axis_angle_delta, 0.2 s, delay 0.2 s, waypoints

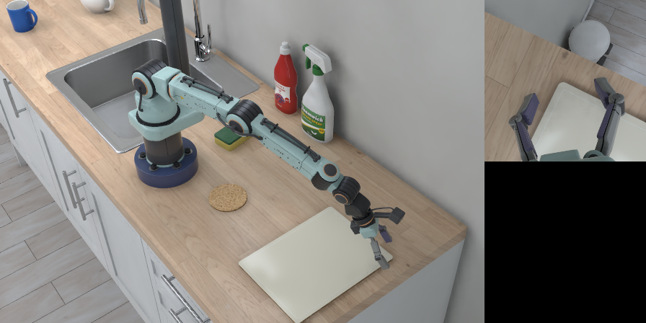R 598 225 936, 38 31 -87, 64 -77 0, 70. Camera 1222 -557 2073, -63 41 -66, 59 81 -6

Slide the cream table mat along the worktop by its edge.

position: -0.6 -0.6 -1.4; rotation: -0.34 0.04 0.94 0.1
